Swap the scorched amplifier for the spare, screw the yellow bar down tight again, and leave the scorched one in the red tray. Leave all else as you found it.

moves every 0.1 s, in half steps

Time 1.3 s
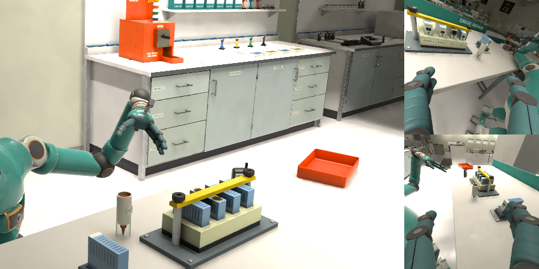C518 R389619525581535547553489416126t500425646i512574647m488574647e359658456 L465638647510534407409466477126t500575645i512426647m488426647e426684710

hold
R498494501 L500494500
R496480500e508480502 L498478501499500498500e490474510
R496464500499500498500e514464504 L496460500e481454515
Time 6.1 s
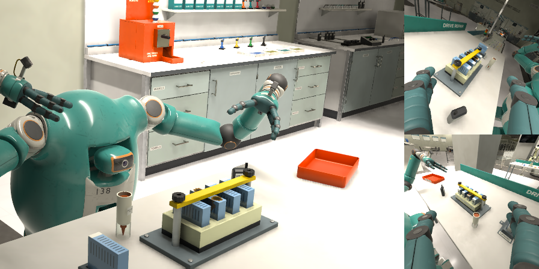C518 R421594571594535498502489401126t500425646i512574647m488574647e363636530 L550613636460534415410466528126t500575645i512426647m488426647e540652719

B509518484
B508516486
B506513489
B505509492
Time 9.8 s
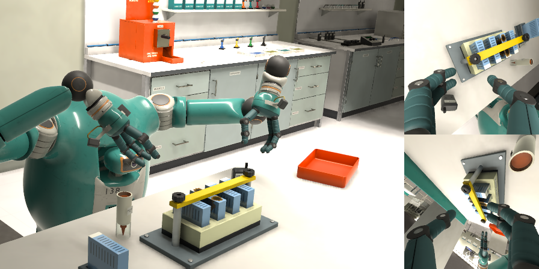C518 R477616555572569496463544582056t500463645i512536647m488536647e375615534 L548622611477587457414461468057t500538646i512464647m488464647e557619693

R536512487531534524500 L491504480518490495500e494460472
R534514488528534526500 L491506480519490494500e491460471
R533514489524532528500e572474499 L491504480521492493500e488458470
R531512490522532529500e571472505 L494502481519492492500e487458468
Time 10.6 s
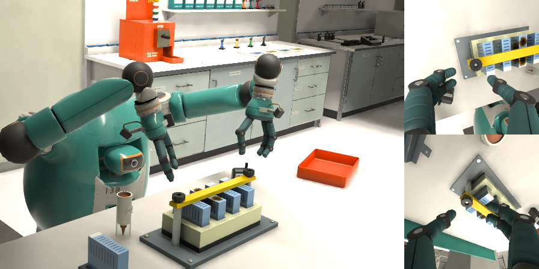C518 R490622551534594498500503600056t500463645i512536647m488536647e408606535 L545624602490598483417482447057t500538646i512464647m488464647e552602679

R523508492509524534500e558450528 L491502480519492489500e476462461
R523508492506522533500e557448533 L494504481518492490500e475464461
R521510493504520532500e556454536 L495504482516492491500e476468465
R517506493503514526500e546462534 L495500487512494493500e480474472
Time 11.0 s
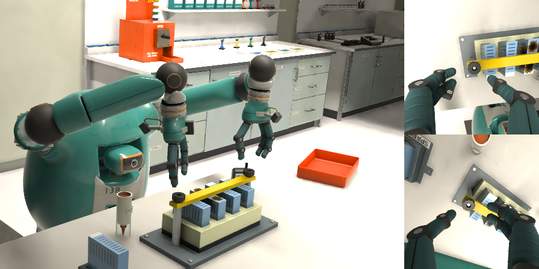C518 R495624549509600500516499599056t500463645i512536647m488536647e421595542 L544625598498600496419496441057t500538646i512464647m488464647e547594670

R511506496501510518500e534474525 L497504490509496495500e484484479
R506500499500506509500e518484516
hold
L500502500
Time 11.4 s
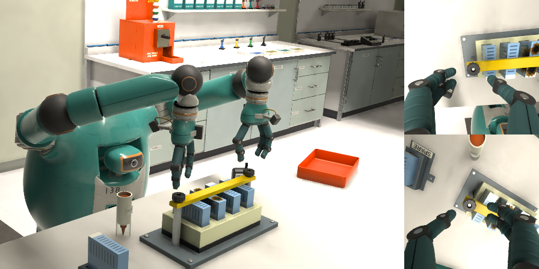C518 R496625549500600500521500598056t500463645i512536647m488536647e426592546 L543625597500600500420500439057t500538646i512464647m488464647e545592668

L500498500500500500500
Rt500504500i500496500m500496500 L500500500t500496500i500505500m500505500
R499506498t500505500i500495500m500495500 L499506498t500495500
R499512498t500505500e493496499 L499514498t500495500i500505500m500505500e499496503
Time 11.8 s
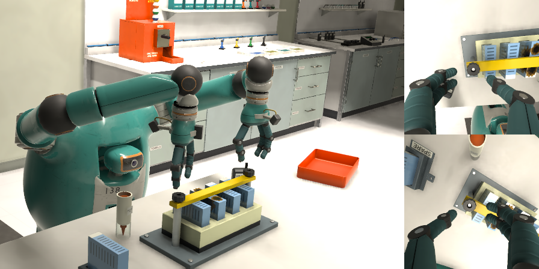C518 R496625549500600500521500598051t500465645i512534647m488534647e426592545 L543625597500600500420500439052t500535646i512467647m488467647e545592668

R500520496t500505500i500495500m500495500e492496498 L498522496t500494500i500506500m500506500e499492507
R498524496t500501500i500499500m500499500e491500496 L496526497t500496499i500503499m500503499e502498508
R498530496t500509498i500493499m500493499e492508493 L497530499t500486496i500511497m500511497
R500524496t500503500i500497500m500497500 L499526498498500501500t500495499i500504499m500504499
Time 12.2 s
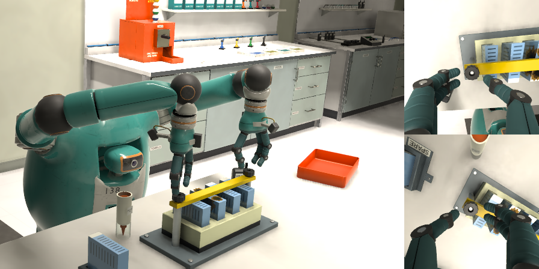C518 R496630548500600500521500598043t500470645i512530646m488530646e424592545 L543631596500600500420500440039t500528645i512473646m488473646e545592669

R501526497t500508499i500493499m500493499 L500528500t500489497i500509498m500509498
R500526500t500498501i500501500m500501500 L500528500t500505502i500496502m500496502
R500520500 L500520500i500496501m500496501
R500516500 L502516499t500508502
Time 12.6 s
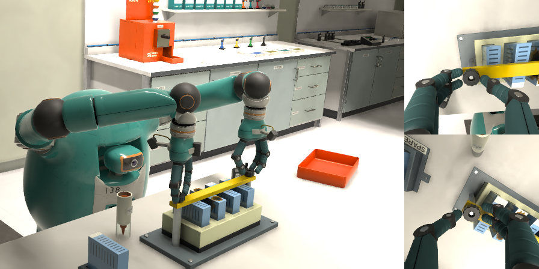C518 R496635548500600500521500598037t500473645i512527646m488527646e423594543 L543636596500600499420499439034t500526645i512475646m488475646e547594670

L502508499t500504501
hold
R500502500m500501501
hold
Rt500504500i500497501m500497501 Lt500497500i500504500m500504500
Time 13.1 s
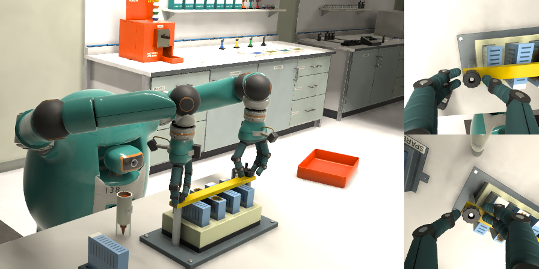C518 R496636548500600500521500598039t500471645i512528646m488527646e423595543 L543637596499600499421499439038t500528645i512473646m488473646e547595670

R500498500t500505500i500496501m500496501 L500500500t500496500
R500496500t500505500i500496500 L500496500t500496500i500504500m500504500
Rt500505500i500494500m500495500 Lt500495500i500504500m500504500
R500498500t500499500i500494500m500494500 Lt500496500i500504500m500504500
